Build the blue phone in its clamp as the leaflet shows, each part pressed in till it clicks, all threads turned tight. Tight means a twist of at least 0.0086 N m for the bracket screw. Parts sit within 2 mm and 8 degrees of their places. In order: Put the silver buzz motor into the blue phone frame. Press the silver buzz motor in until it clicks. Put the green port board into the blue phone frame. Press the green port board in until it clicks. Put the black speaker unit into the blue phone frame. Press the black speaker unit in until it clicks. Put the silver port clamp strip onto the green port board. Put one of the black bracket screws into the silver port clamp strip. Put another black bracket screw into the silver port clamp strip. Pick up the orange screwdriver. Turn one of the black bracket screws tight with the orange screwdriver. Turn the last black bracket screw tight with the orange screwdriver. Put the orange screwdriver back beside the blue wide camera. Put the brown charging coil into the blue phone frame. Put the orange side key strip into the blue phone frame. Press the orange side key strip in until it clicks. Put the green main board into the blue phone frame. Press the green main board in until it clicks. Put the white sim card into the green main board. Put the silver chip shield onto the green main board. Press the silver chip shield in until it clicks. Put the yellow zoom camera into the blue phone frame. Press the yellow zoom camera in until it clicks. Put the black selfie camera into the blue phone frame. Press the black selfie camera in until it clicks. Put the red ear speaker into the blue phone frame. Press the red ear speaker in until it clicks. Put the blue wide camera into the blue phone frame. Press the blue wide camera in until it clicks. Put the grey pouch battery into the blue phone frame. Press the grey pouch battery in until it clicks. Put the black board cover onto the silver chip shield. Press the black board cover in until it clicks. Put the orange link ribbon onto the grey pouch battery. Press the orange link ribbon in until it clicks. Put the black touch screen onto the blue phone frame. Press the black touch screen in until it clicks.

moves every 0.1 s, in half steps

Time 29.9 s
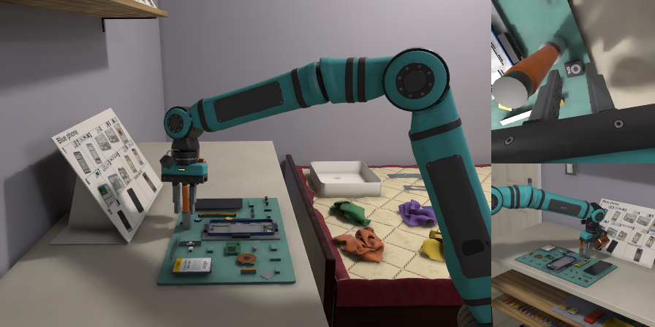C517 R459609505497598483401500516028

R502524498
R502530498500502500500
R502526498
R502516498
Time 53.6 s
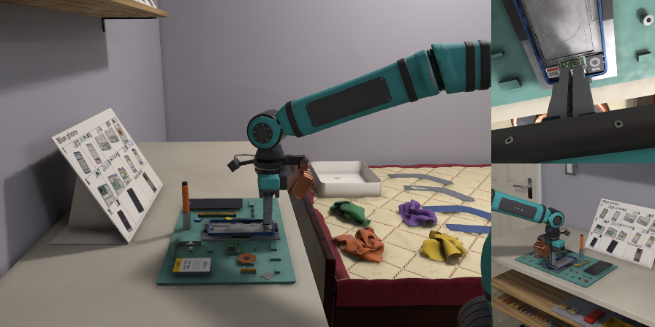C517 R513609492500600500499500600002

hold
R502502494
R502504490
R502506488
R502506488
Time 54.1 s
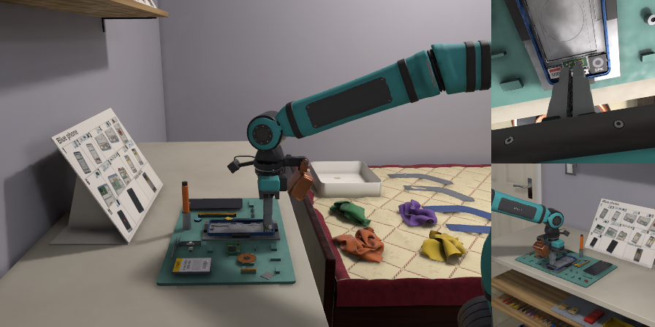C517 R513610491500600500499500600002

R504508492
R504512496
R502512498
R502510500
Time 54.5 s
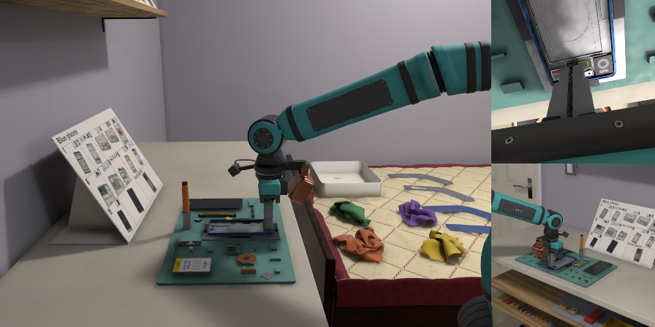C517 R513612490500600500499500600002

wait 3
R502500498
hold
R502498498
R502494498
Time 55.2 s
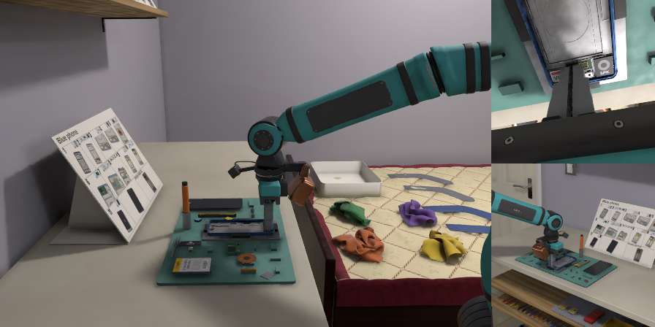C517 R513613490500600500499500600002

R500486500
R500480506
R498476514
R500482514
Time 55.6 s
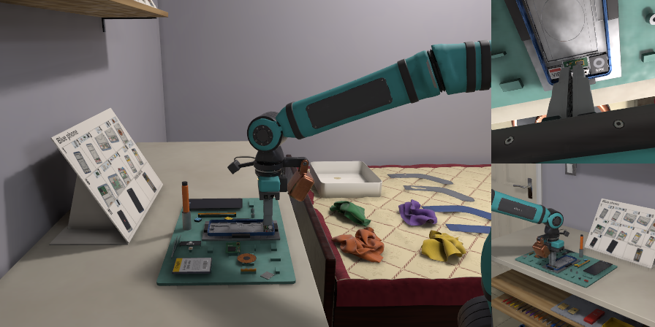C517 R513610492500600500499500600002

hold
hold
hold
R494496512500500500507
R484494528
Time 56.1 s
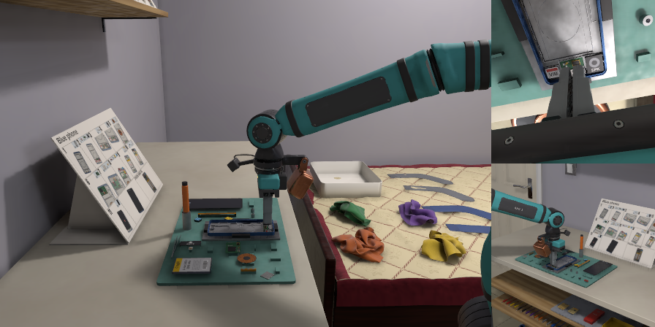C517 R513609493500600500499500600004

R471494552
R463494568
R459500578
R457504577
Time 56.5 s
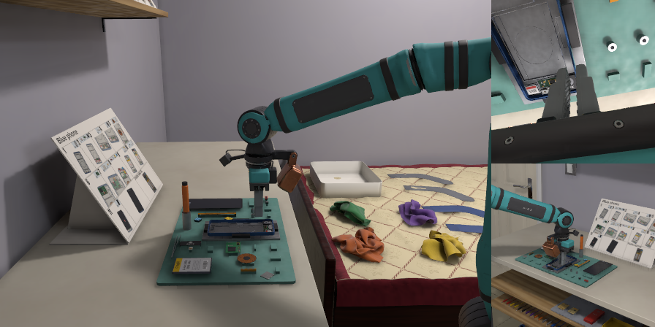C517 R507609502500600500499500600009

R463506568
R473506552502500500503
R486504528502500500503
R494500510502500500495
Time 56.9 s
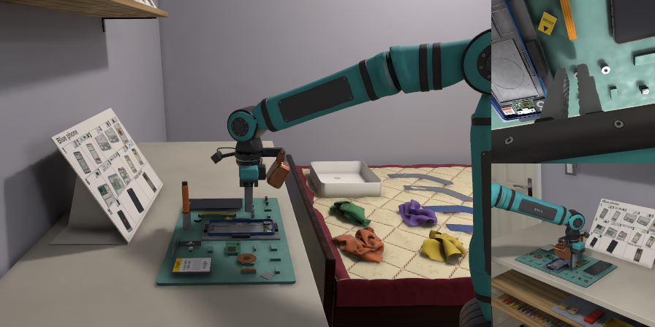C517 R501610513501600500499500600012

hold
hold
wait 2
R502498500
hold
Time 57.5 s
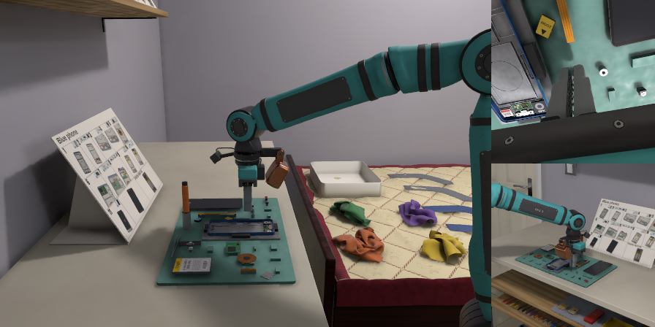C517 R501610514500600500499500600004

hold
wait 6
R502498498500500500505
hold
hold
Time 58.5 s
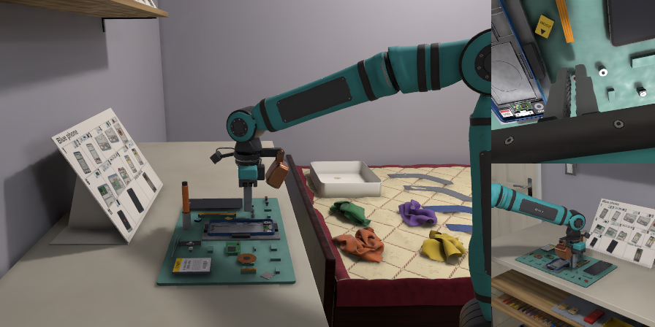C517 R501610514501600500499500600007

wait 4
R502496498500500500503
R502496498500500500503
R502496498500500502496
hold
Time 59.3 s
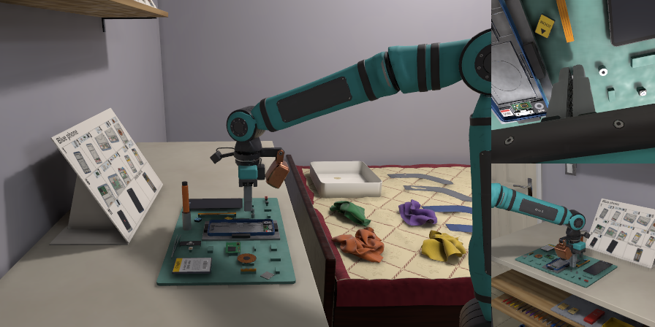C517 R501610514500600500499500600003

hold
R500498498500500500500
hold
hold
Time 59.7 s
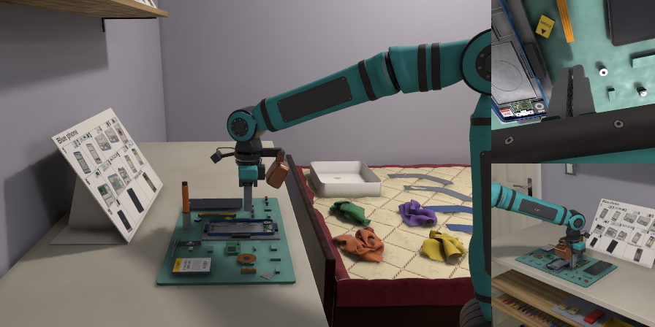C517 R501610514500600500499500600003

hold
R502506498
R504512498
R504516498
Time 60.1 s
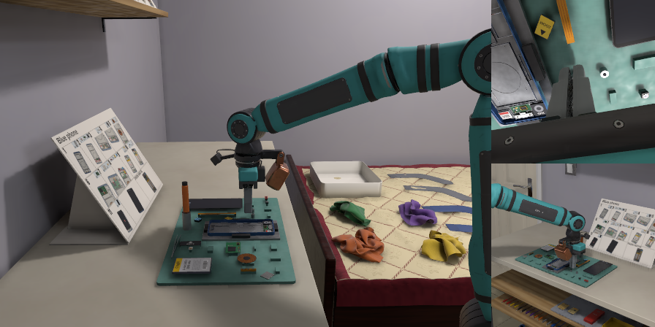C517 R501612514500600500499500600003

R502512500
R502508500
R504502498
R506500498
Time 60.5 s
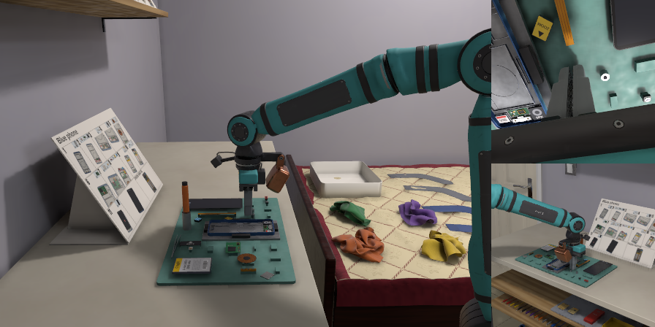C517 R501613514500600500499500600003

R508500498
R508500498
R510500498
hold
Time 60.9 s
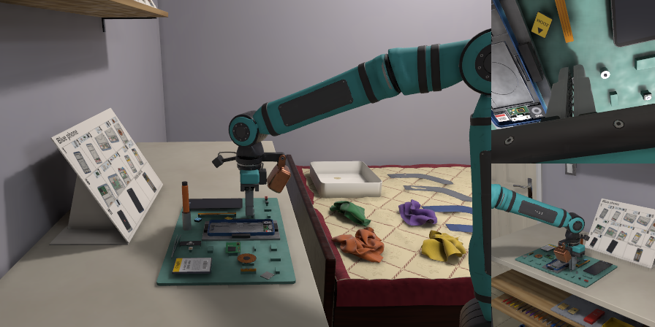C517 R502613514500600500499500600004

R508500498
R506500498
R506500498
R502498500
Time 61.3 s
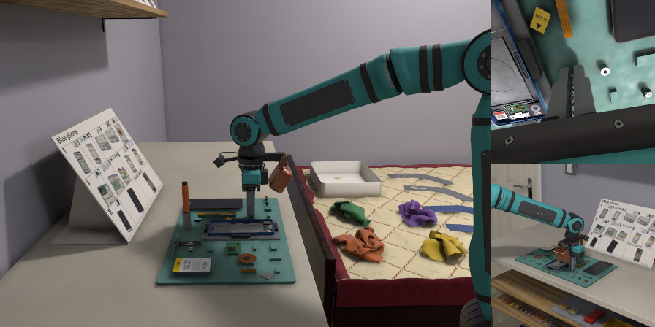C517 R503613514500600500499500600004

R498496500
R498494500
R500492498
R502484498
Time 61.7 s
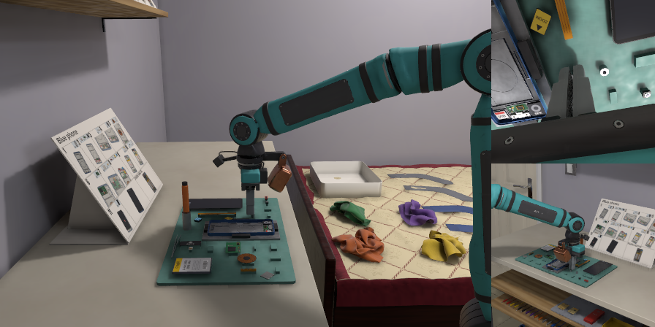C517 R502613514500600500499500600003

R502474498500500500497
R502476498
hold
hold
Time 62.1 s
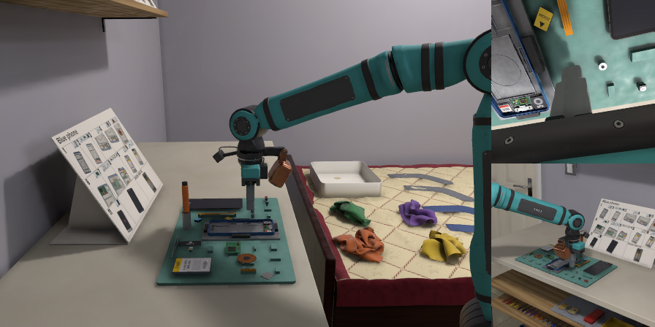C517 R502610514500600500499500600000

hold
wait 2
R498494498500500500540
R494492498500500500540
R492498498500500500540
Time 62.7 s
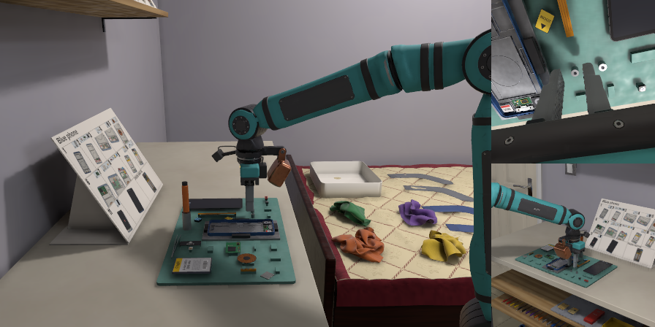C517 R502609514500600500499500600034

R494504500500500500529
R498506500
R500502498
hold
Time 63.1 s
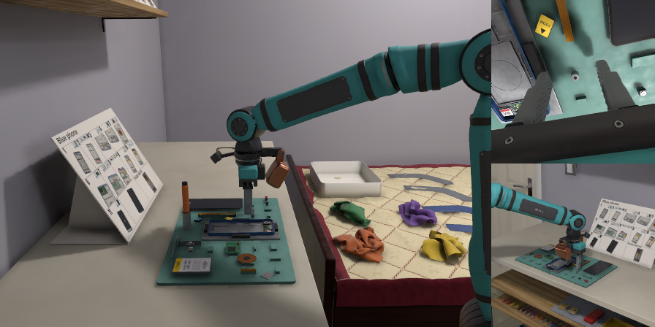C517 R501610514500600500499500600052

R502498498502500500460
R502498498502500500460
R502498498500500500460
R500496498500500502478
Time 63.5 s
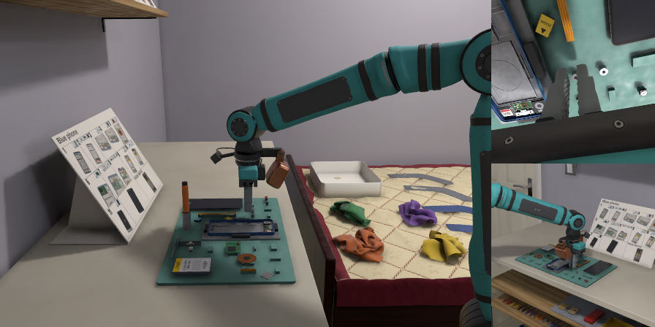C517 R501610514501600500499500600004

hold
hold
R502498498500500500500
hold
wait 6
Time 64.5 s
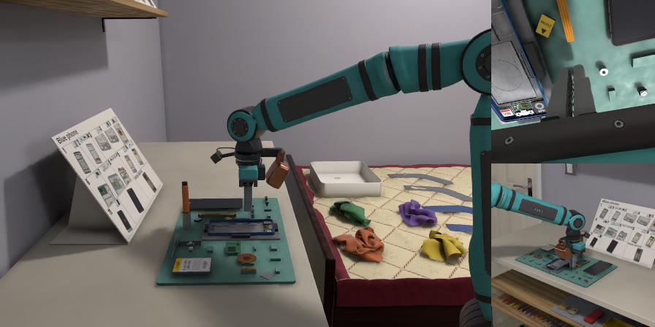C517 R501610514500600500499500600004

R502498500500500500505
hold
hold
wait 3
R502496498500500500503
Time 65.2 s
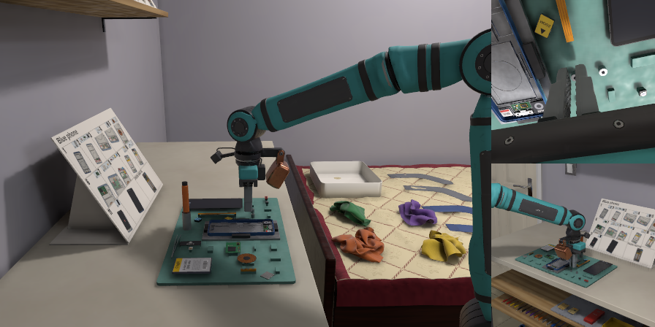C517 R501610514500600500499500600008

R502496498500500500503
hold
R500498498500500500496
hold
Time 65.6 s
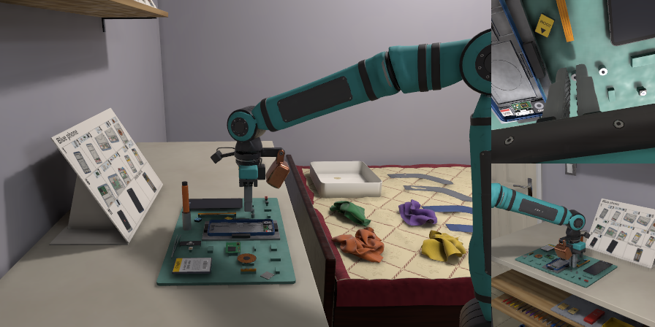C517 R501610514500600500499500600003

hold
hold
hold
R502496498500500500507
hold
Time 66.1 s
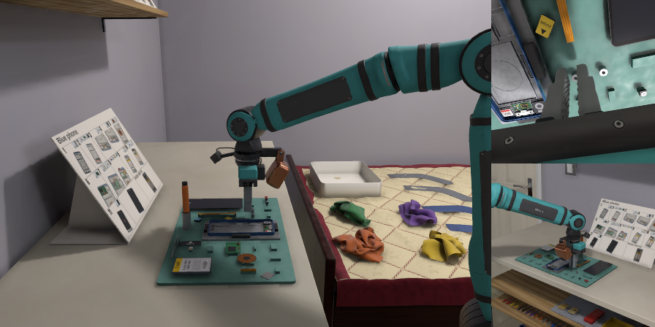C517 R501610514500600500499500600010

hold
R502498498
R502498498502500500496
hold
hold
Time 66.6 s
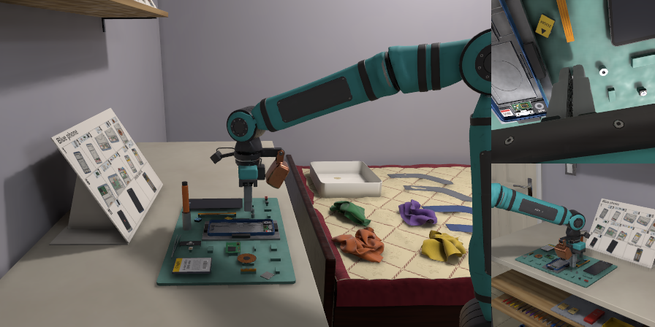C517 R501610514500600500499500600003

hold
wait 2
R502506500
R502514500
R502518500
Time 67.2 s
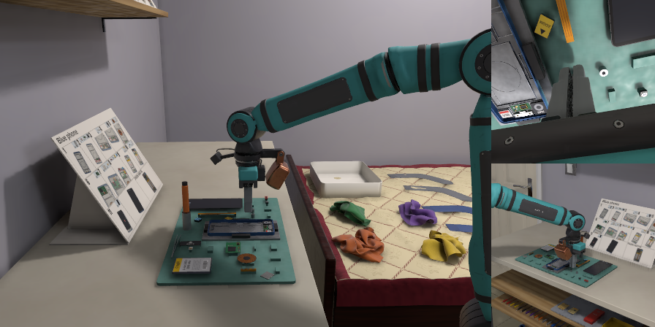C517 R501611514500600500499500600003

R502512498
R504506498
hold
R506500498
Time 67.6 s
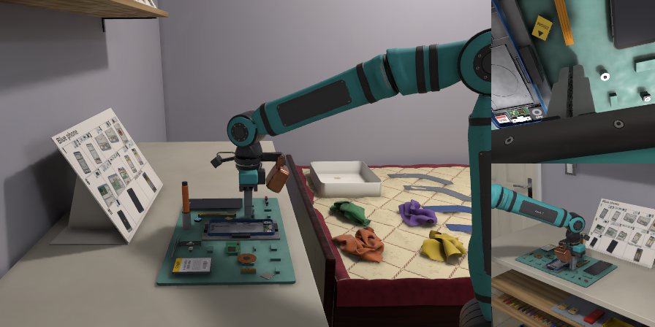C517 R501613514500600500499500600003

R508500498
hold
R508500498
R508500498
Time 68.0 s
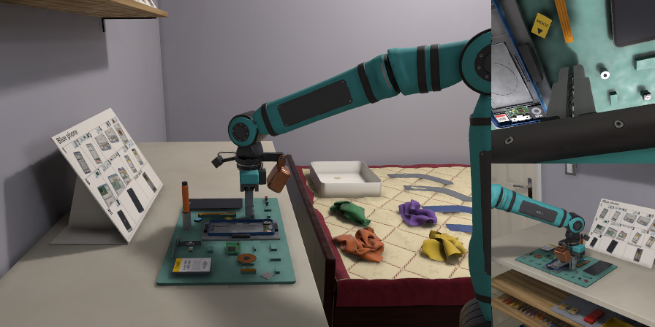C517 R501613514500600500499500600004

R508500498
R508500498
R508500498
R504498500
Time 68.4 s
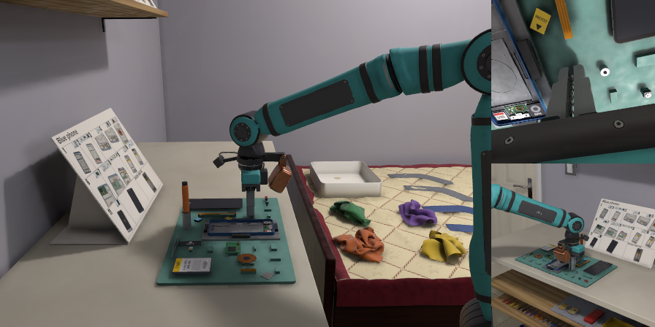C517 R503613514500600500499500600004

R500496500
R498494500
R498490498
R500482498
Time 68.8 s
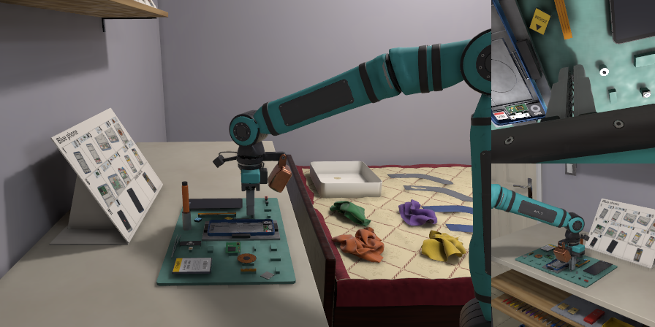C517 R502613514501600500499500600004

R502474498
R502476498
hold
hold
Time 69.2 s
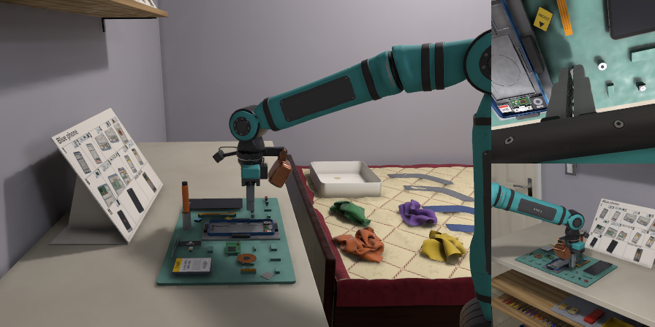C517 R502610514500600500499500600004

R502498500500500500497
hold
hold
R500498498500500502506
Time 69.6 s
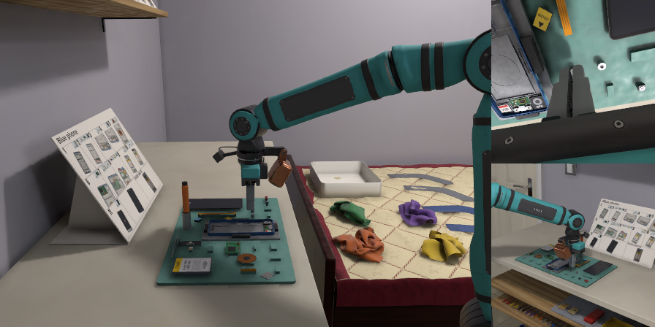C517 R502610514501600500499500600003

hold
hold
R502496498500500500500
hold
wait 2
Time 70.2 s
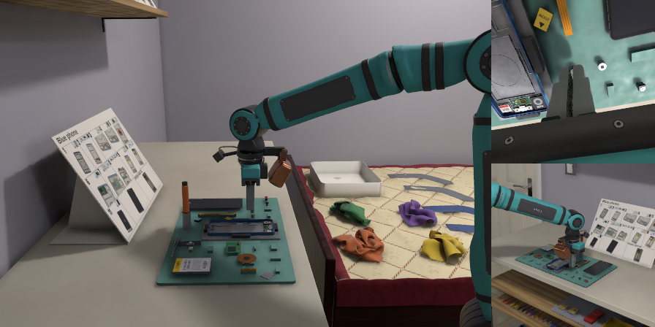C517 R502610514500600500499500600003

R504506500500500500490
R506514500
R506516500
R504512498
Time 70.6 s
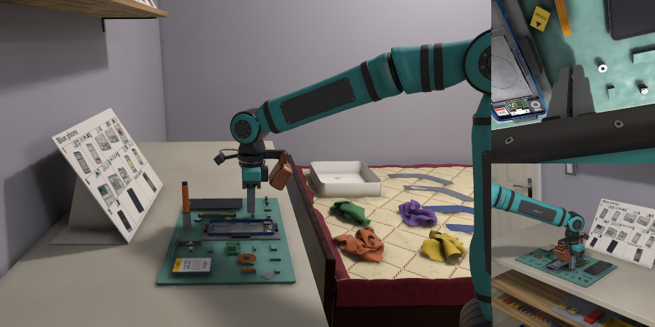C517 R503612514500600500499500600003

R502508498
R502506498
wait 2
R500502498
R498502498
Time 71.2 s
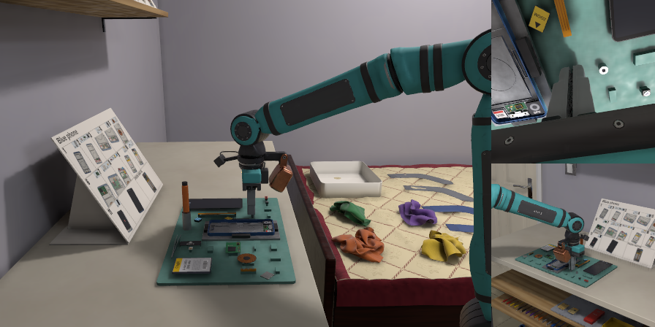C517 R503613514500600500499500600003

R496504498
R496504498500500500510
R498502498500500502507
R500500498
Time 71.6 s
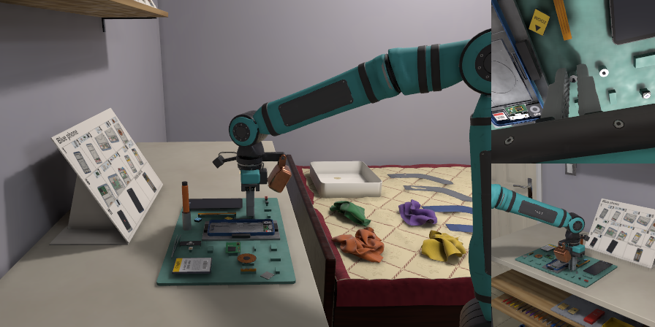C517 R502613514501600500499500600010

hold
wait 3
R502494498
R502488498
R502486498
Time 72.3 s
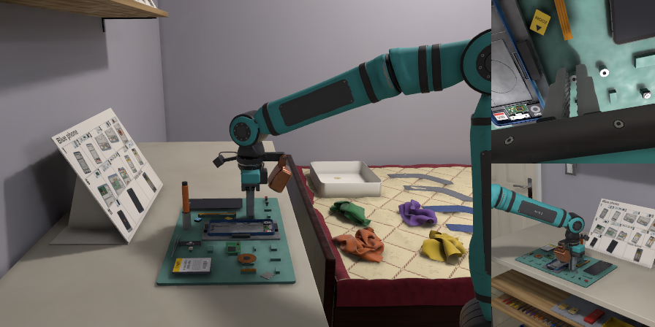C517 R502613514500600500499500600009

hold
hold
hold
R500492498
R498486498
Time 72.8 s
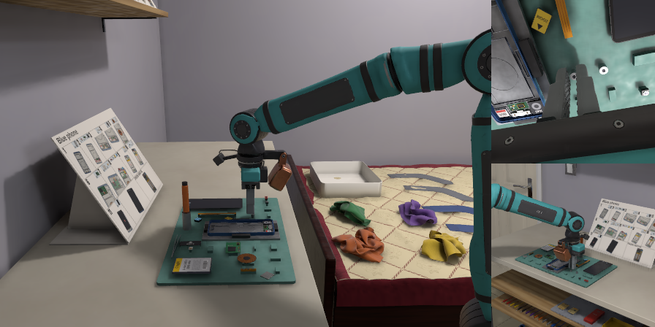C517 R502612514500600500499500600009

R494486498
R492490498
hold
hold
